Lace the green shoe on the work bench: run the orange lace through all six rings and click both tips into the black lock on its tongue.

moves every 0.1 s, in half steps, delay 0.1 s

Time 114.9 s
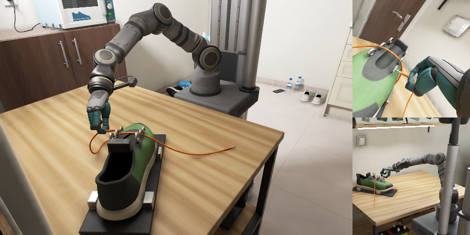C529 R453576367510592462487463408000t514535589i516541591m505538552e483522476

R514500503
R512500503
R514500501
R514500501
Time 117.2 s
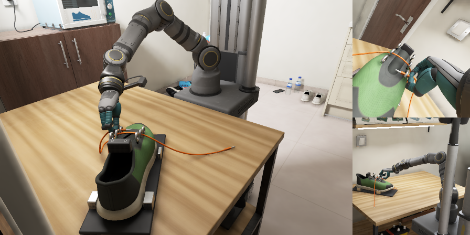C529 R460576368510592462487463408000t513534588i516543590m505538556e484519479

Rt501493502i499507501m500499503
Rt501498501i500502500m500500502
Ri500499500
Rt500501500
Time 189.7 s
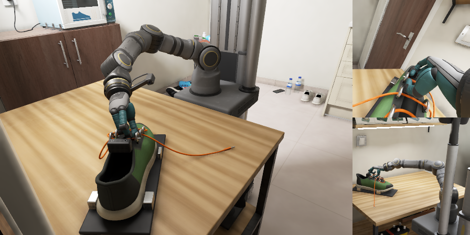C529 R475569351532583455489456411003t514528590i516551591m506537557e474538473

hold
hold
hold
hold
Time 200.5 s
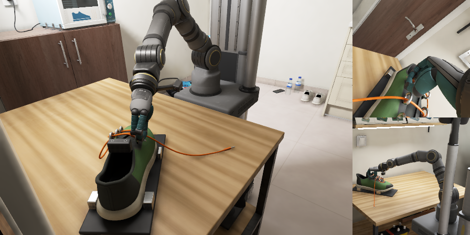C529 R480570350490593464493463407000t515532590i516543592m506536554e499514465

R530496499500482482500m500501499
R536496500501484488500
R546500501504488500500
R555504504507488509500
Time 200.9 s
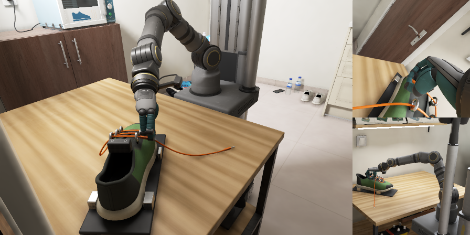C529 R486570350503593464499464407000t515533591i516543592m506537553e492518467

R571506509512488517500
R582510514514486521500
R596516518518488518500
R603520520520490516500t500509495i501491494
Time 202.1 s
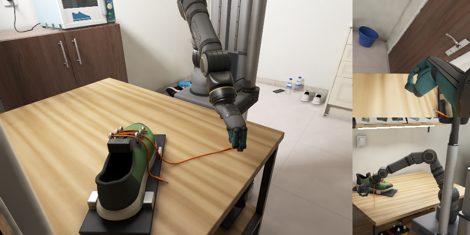C529 R535585358511599489511488401000t514533590i516542591m506538552e513510460

R510532503t502509496i502492495
R482530498t502510495i502491494
R455528495t502508496i502492495
R439524492t502504498i501496497m500501498
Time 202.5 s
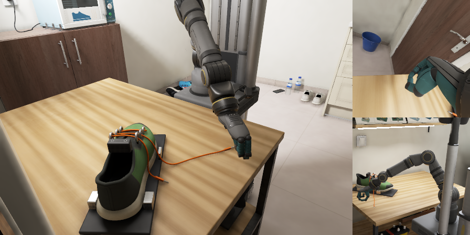C529 R537591359517598490510488401000t514534590i516542591m506538552e511512458

R431522491t501502499i500498498m500499500
R429522493m500499503
R439524494t501501499i501498499m500499504
R449524495m500499504
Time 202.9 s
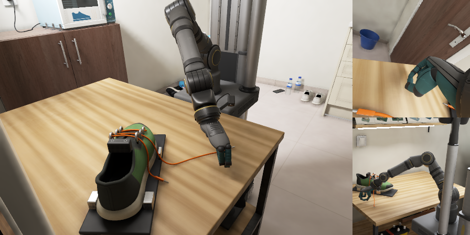C529 R525595357517598490510488401000t514534590i516543591m506537553e503517457

R470520497
R482516498m500500502
Rt500499500i499501500m500500502
Rt500496500i498507500m500500504
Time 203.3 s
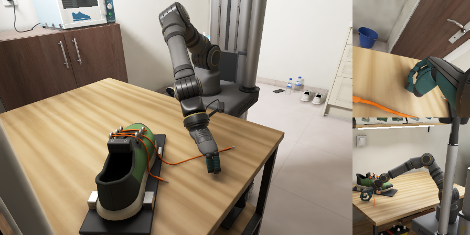C529 R520599356517598490510488401000t514533590i517542591m506537556e498521456

Rt500493500i498510500m500500505
Rm500500502
Rt500496501m500500502
hold
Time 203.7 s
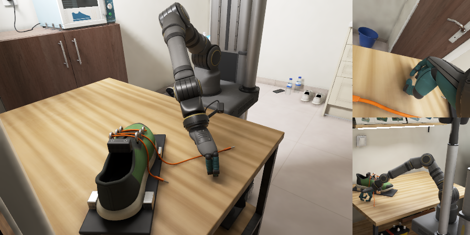C529 R520599356517598490510488401005t514527590i515552591m506537561e498521456

hold
R494490501501502506500i500501500m500500501
R488480499501504512500t501500500
R475470494502508524500
R461464488501514534500i500499500
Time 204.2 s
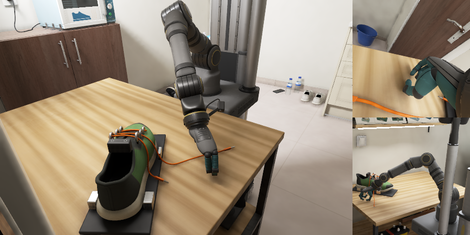C529 R519597356512599490509489401006t514526591i515553591m506537562e500519456

R444466480500518542500i500499500
R433470473501518544500e570486481
R425478470499518546500e564500473
R423484470499520546500
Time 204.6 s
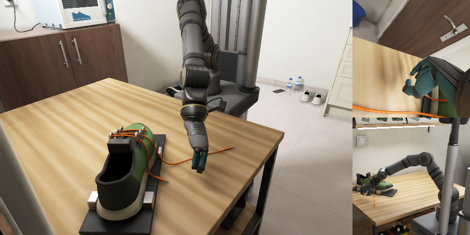C529 R508592352487599491502491400006t515526590i515552591m506537562e513514455

R425494476497520547500
R430500483494518543500
R443504492496512535500
R458506498496508524500
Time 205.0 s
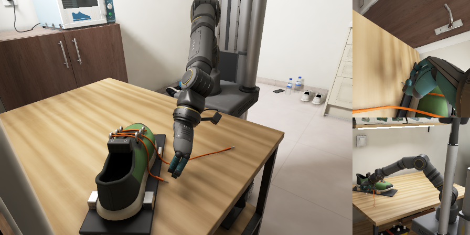C529 R494591348460591492493488401006t515526590i515552591m506537562e523517449

R476504500497504514500
hold
hold
hold
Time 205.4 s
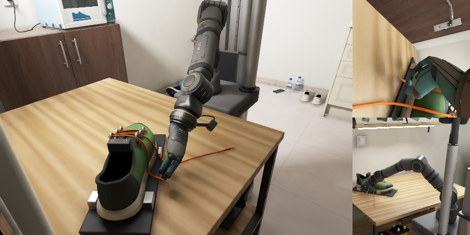C529 R490591348453588491492486401006t515526590i515552591m506537562e529518447

R494508501500498502500
R490516501500494502500
R484524500
R482524500500494500500
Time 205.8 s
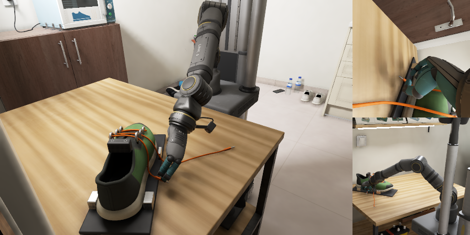C529 R489593348452587491494486401006t515526590i515552591m506537562e529519446

R484520500
R490514499
hold
hold
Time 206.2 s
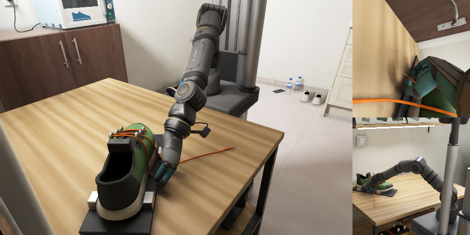C529 R487597348452587490496486401006t515526590i515552591m506537562e528521445

hold
Rt499502500i500498500
Rt500504500i501495500
hold
Rt500503500i501495500
Rt500503500i500495500
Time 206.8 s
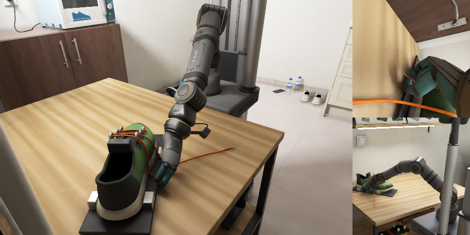C529 R487597348452587490496486401000t515529591i516548592m506537562e528521445

Rt500503500i500495500
Rt500499500i500500499
Rt500504497i501496497m500500499
Rt501508494i502492494m500500497
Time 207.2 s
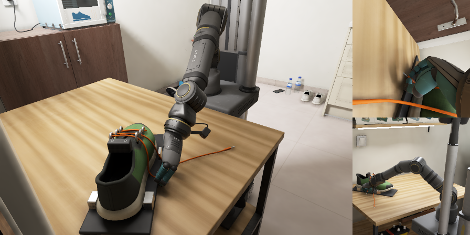C529 R487597347452587490496486401000t515530591i516546592m506537562e528521445

Rt501511493i502490493
Ri502491494m500500497
Rt501507498i501493497m500500497
Rt501503500i500496499
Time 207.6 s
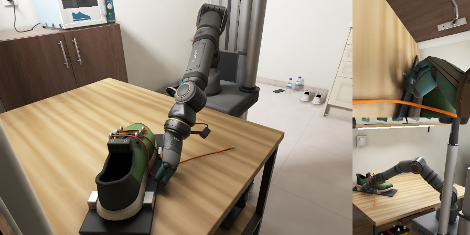C529 R487597348452587490496486401000t514532589i516544590m506537559e528521445

Rm500500497
hold
Rt501504498m500500497
R500498502500498500500
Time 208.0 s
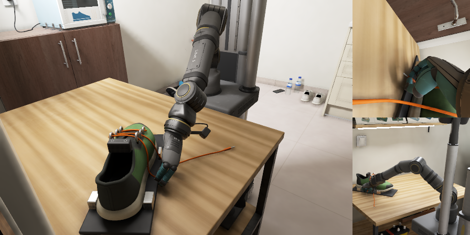C529 R487597348452587490496486401000t515531590i516544591m506537556e528521445

R506494501500496500500
R514486501500494498500m500501499
R530478503500490496500
R545470505500486496500
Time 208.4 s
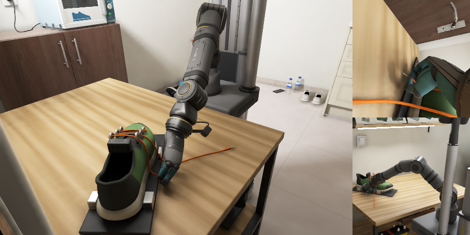C529 R489596347453587489499486401000t515531590i516544591m506537553e528520445

R561468508499486494500
R571466509499488492500
R574472513501490486500
R572478515502492480500
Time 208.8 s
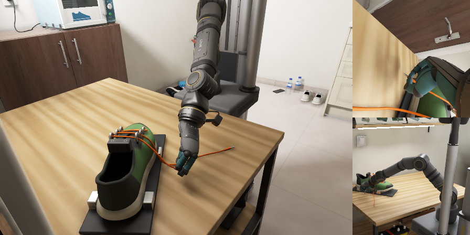C529 R500590349457589484506486401000t515531590i516544591m506538553e528516450

R568484513502492476500
R564488512501494474500m500500499
R560494512502494478500t501506497i501494496
R553502511502494480500t501505498i501495497
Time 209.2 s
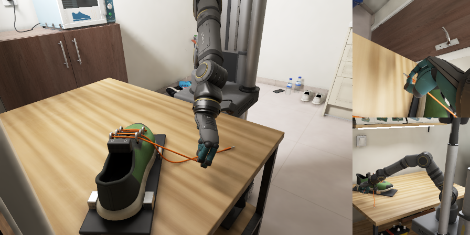C529 R513588351471594484508485401000t515531590i516544591m506538553e525512454

R547508509502494480500t501506497i501494496
R537514506502496478500t501504498i501496497
R513526505504498476500
R488536503503498472500
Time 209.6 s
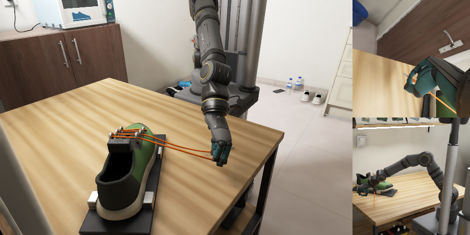C529 R521589352484597484510485402000t515531590i516544591m506538552e522511455

R468538499503500470500t501505498i501495497
R460536498503500470500
R457528496503500472500t501504498i501496498
R459522496502500476500
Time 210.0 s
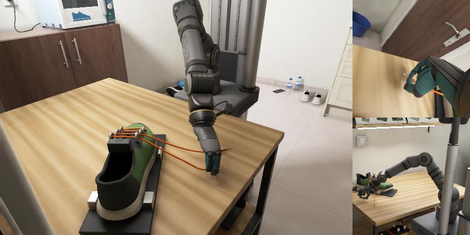C529 R517596352501599486507486401000t515531590i516544591m506538552e510516454

R468514497500500482500
R478510498501500486500t500503499i500497498
R488504499t500501500i500499500
Rt500499500i500501500
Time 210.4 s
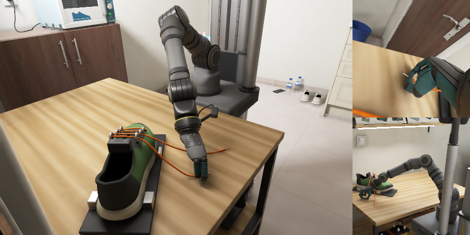C529 R512599352512598487506487401000t515531590i516545591m506538552e498523454

R498498500t500499500i500501500
Rt500498499i500502499
Rt500497500i500502500
Rt500496500i500503500
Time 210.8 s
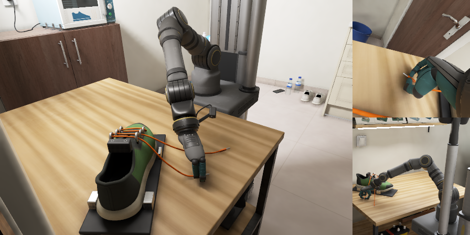C529 R512599351513598487506487401000t515529590i516547591m506538552e497524454

Rt500498500i499504500m500499502
Ri499504500m500499506
Rm500499507
Rt500500501m499499506
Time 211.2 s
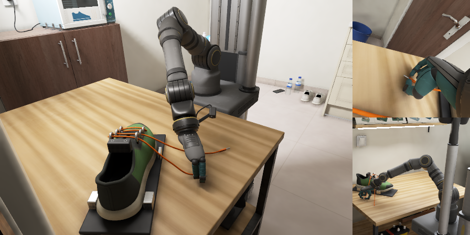C529 R512599351513598487506487401004t515527590i515551591m506537556e497524454

Rm499500504
Rm500500503
hold
hold
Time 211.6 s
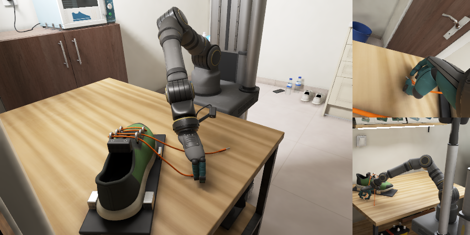C529 R512599351513598487506487401005t515527590i515552591m505536561e497524454

hold
hold
hold
hold
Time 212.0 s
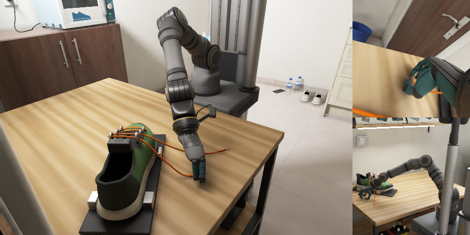C529 R512599351513598487506487401005t515527590i515552591m506536562e497524454

hold
hold
hold
R498492500
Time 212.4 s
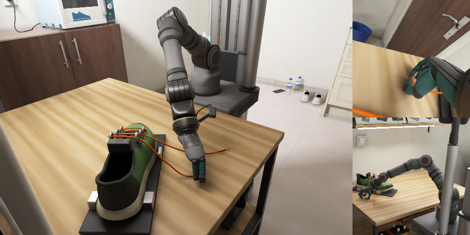C529 R512599351513598487506487401005t515527590i515552591m506536562e497524454

R496484500500498502500
R486470499503498510500
R476464500506496516500
R472466499506496519500
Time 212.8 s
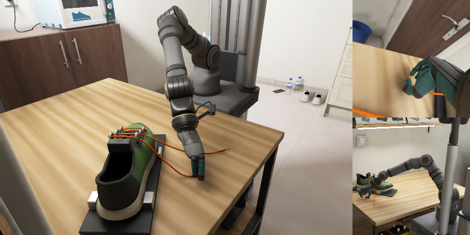C529 R510596351510599489507488401005t515527591i515552591m506536562e497523455

R474476499506496517500
R484486500503498512500
hold
hold
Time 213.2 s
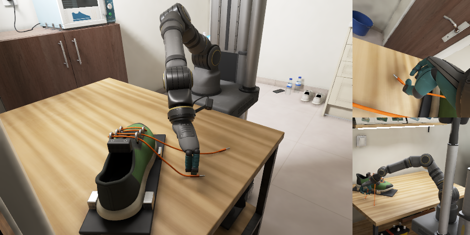C529 R506592351501600492510492401005t515527591i515552591m506536562e499522455

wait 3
R494512501
R490524501
R486536499
R488536499500500498500
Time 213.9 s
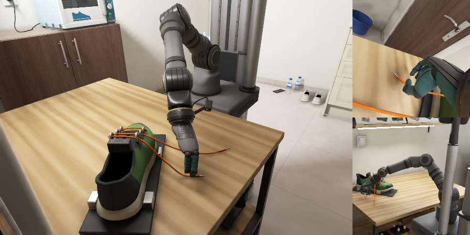C529 R505594351500600492510492401005t515527591i515552591m506536562e499522455

R492530501
R496520500
hold
hold
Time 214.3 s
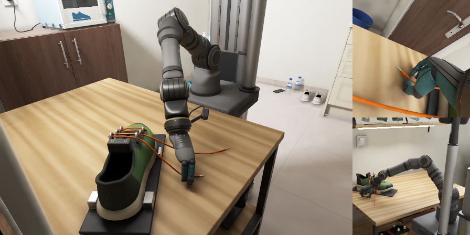C529 R504599351501600492510492401005t515527590i515552591m506536562e497525453

hold
Rt500504500i500496500
hold
Ri500495500
Rt500502501i500495500
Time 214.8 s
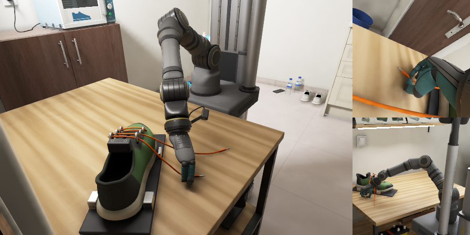C529 R504599351501600492510492401000t515530590i515549591m506536562e497525453

Rt500502501
Rt500502501i501496500
Rt500503501i501496500
Rt500504500i501495499
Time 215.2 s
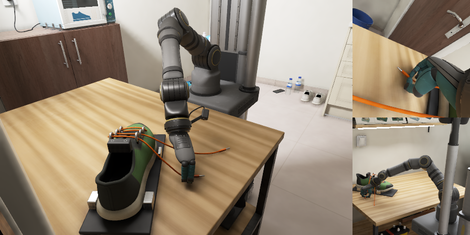C529 R504599351501600491510491401000t515532590i516545592m506536562e497525453

Rt500500499i500499500
Rt501507496i501492495m500500499
Rt502514491i503486490m500500497
Rt503519488i504483486
